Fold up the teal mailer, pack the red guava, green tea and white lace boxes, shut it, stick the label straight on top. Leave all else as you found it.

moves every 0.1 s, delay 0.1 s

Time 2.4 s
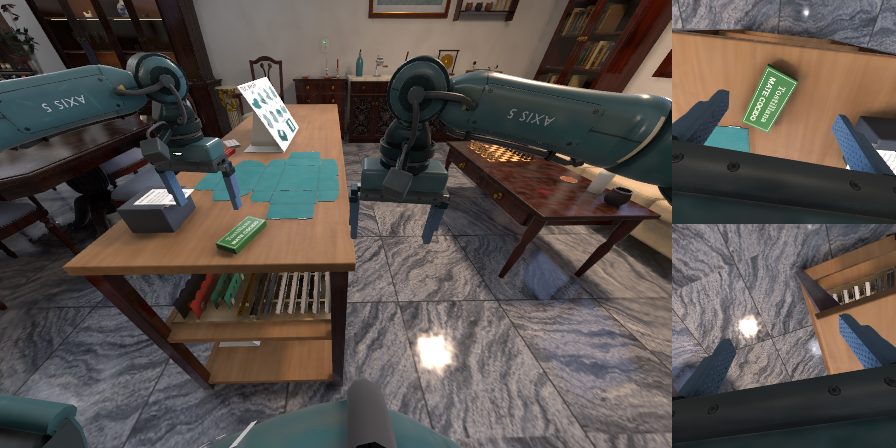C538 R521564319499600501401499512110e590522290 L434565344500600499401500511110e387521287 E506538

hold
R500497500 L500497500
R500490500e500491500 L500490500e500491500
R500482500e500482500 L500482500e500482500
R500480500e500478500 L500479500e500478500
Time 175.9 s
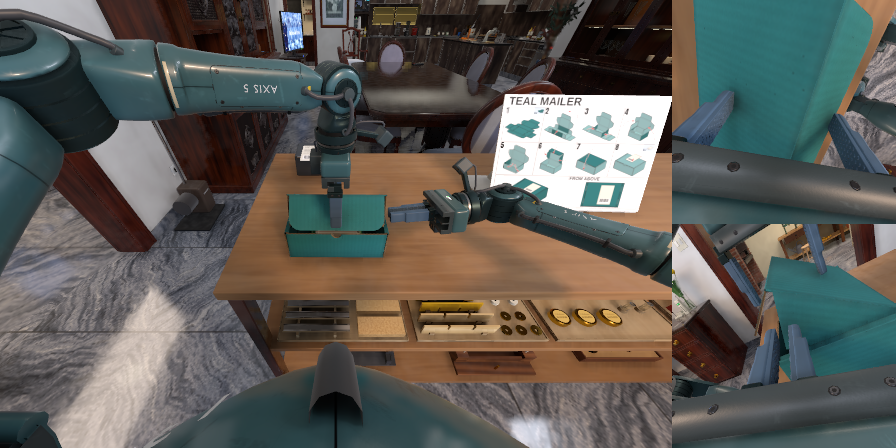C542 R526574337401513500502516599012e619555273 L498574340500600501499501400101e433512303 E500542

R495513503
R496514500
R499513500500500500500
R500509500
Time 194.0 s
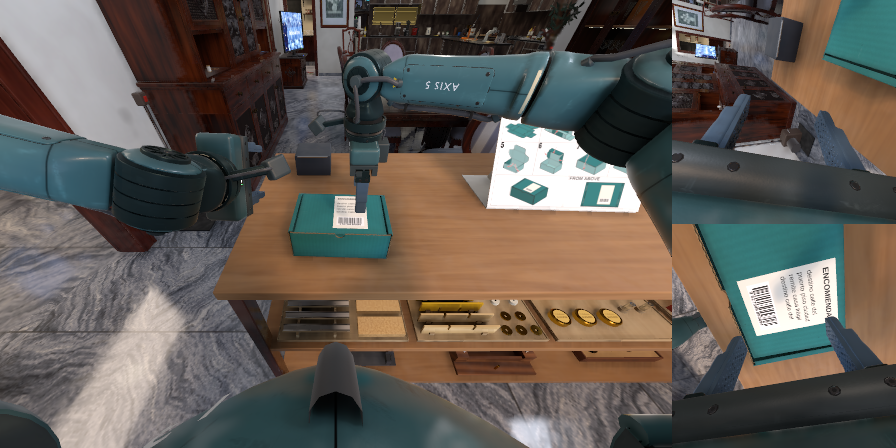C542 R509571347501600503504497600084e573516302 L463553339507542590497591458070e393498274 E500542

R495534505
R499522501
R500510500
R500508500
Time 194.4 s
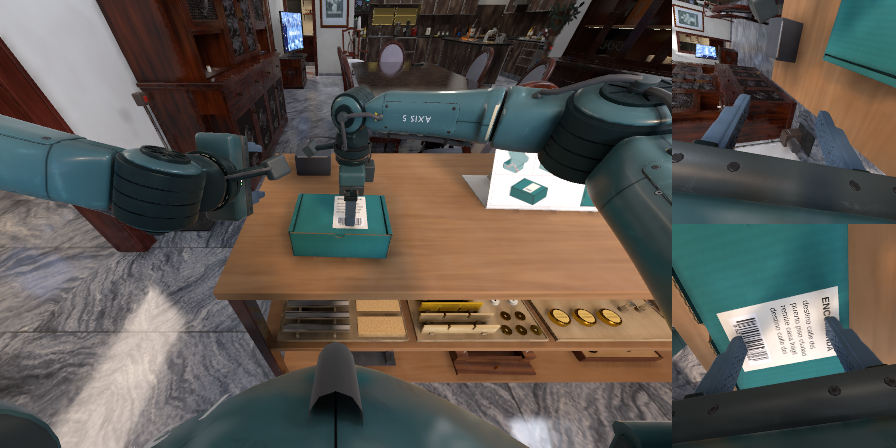C542 R506582349500600504504496600084e568523305 L463553339507542590497591458070e393498274 E500542

hold
hold
R500502500
R500495500
R500490500
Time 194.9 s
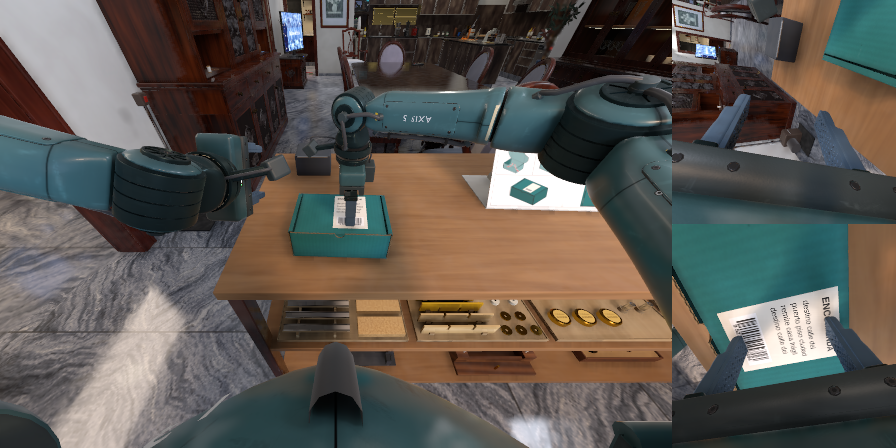C542 R506582349500600503504497600084e568523305 L463553339507542590497591458070e393498274 E500542

R500488500
R500492500
hold
hold
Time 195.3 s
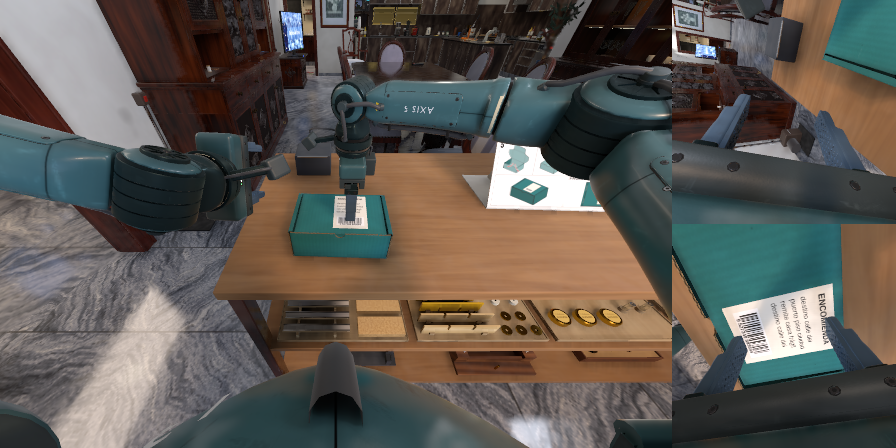C542 R506578349500600503504497600084e568521304 L463553339507542590497591458070e393498274 E500542

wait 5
R500500500500500500460
R500500500500500500460
R500500500500500500460
R500500500500500500468
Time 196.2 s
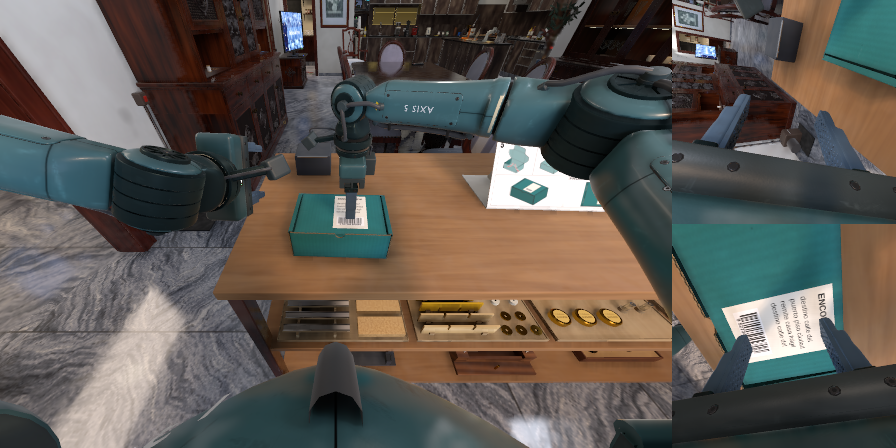C542 R506578349500600503504497600068e568521304 L463553339507542590497591458070e393498274 E500542

hold
hold
hold
hold
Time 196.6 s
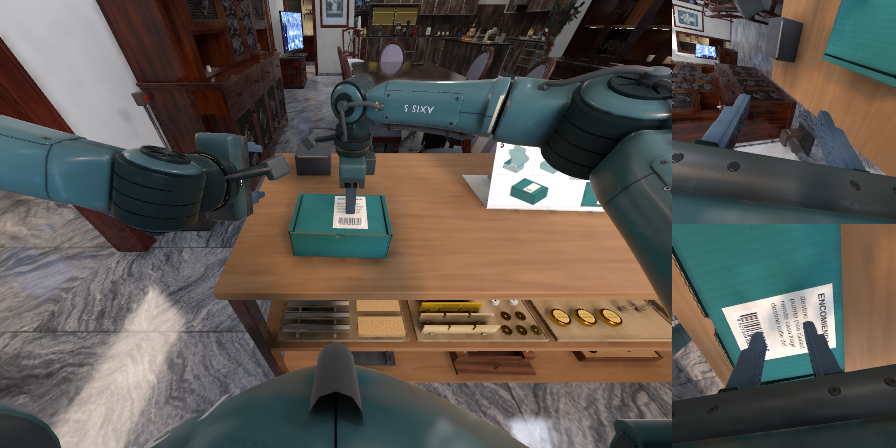C542 R506578349500600503504497600040e568521304 L463553339507542590497591458070e393498274 E500542

R500503500
R501508500
R501512500
R500514500
R500512500
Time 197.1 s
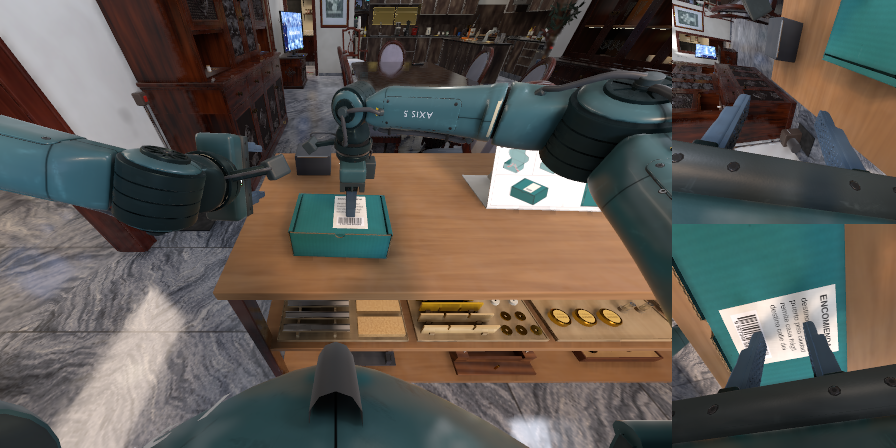C542 R506581349500600503504497600040e568522305 L463553339507542590497591458070e393498274 E500542

hold
R500509499
hold
hold
R500499500
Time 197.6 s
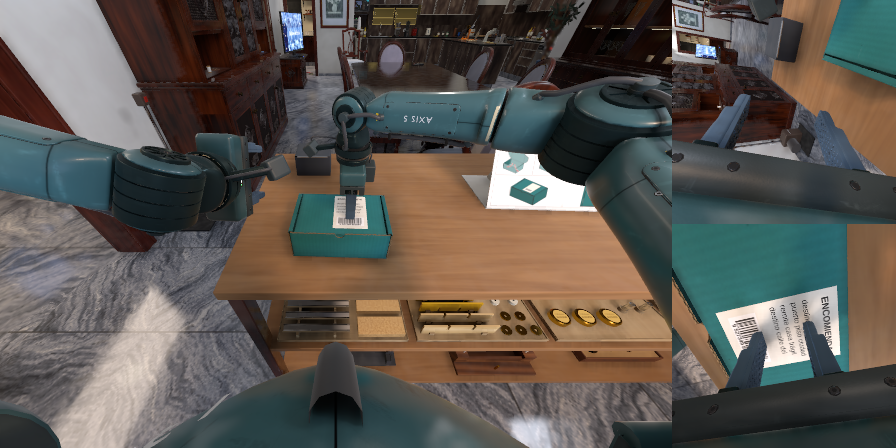C542 R506582349500600504504496600040e568523305 L463553339507542590497591458070e393498274 E500542

R501487499
R505466498
R512451495
R529456489e527476486
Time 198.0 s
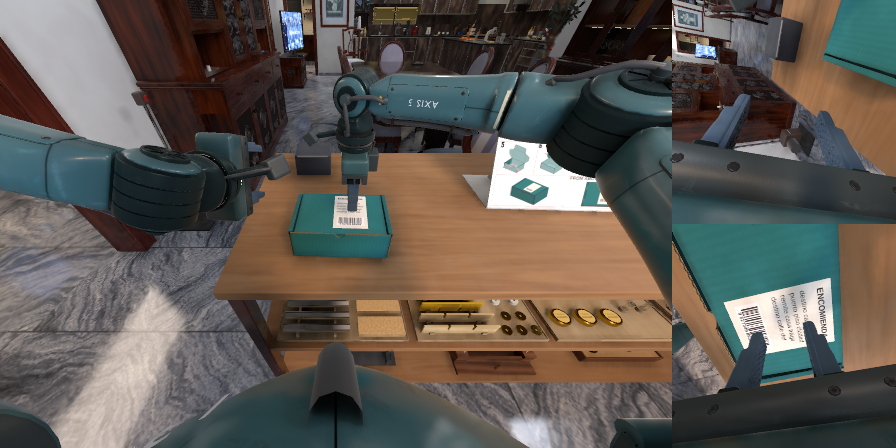C542 R508573348500600503504497600040e569520304 L463553339507542590497591458070e393498274 E500542

R545473482e544482481
R555482478
R556485478
R557485478
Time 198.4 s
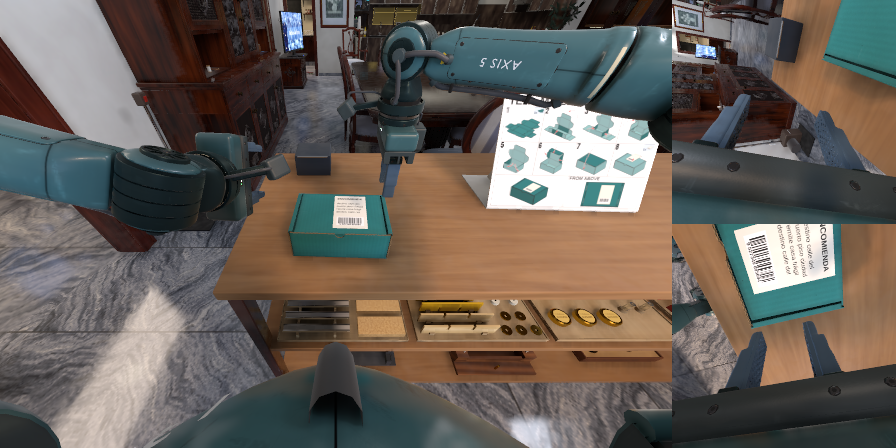C542 R526561341500600504504496600040e584513297 L463553339507542590497591458070e393498274 E500542

R556486477
R556486477
R553487479
R534492487
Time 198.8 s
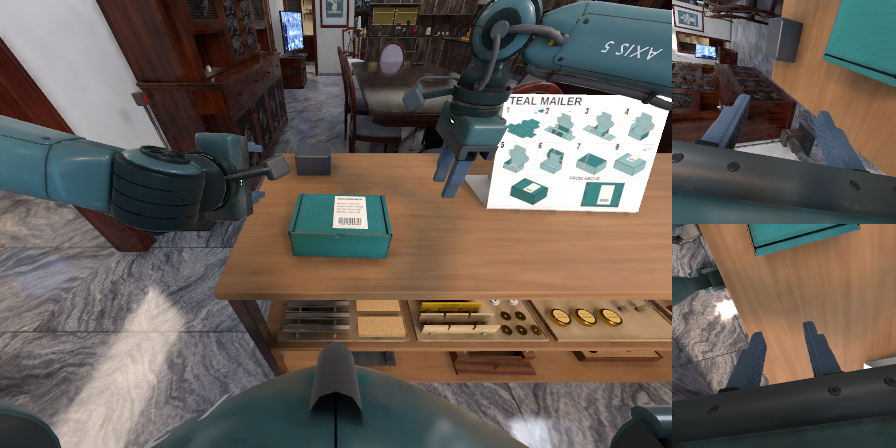C542 R550555332500600504504496600040e605513284 L463553339507542590497591458070e393498274 E500542

R513497494499501500500
R501500499
hold
hold
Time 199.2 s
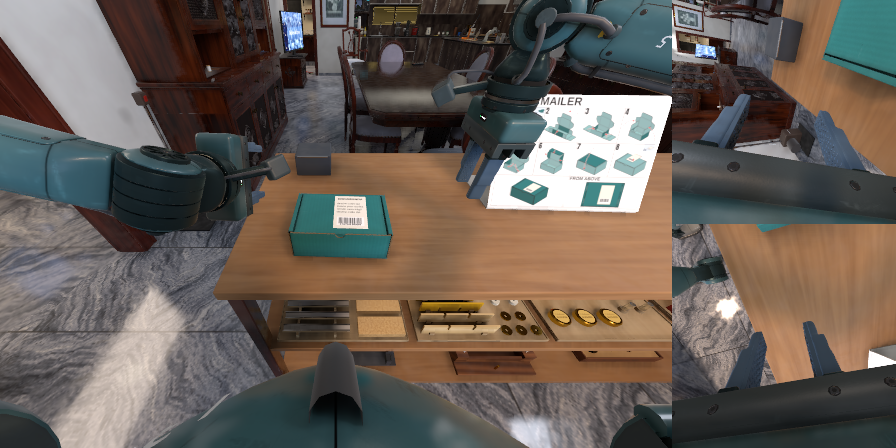C542 R556554329500600504505496600040e611515278 L463553339507542590497591458070e393498274 E500542

hold
hold
hold
hold
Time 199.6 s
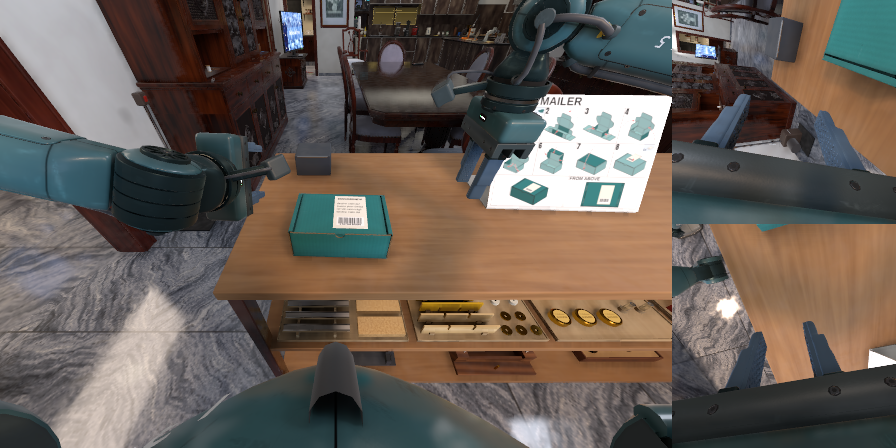C542 R556554329500600503505497600040e611515278 L463553339507542590497591458070e393498274 E500542

hold
hold
hold
hold
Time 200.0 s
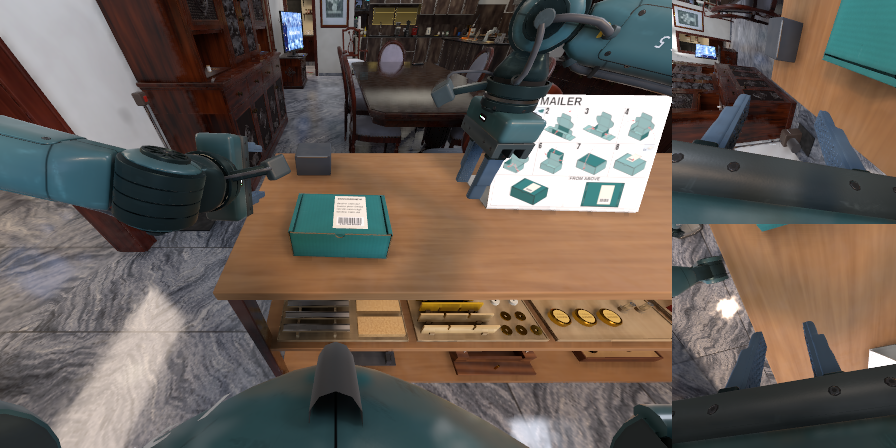C542 R556554329500600503505497600040e611515278 L463553339507542590497591458070e393498274 E500542

done
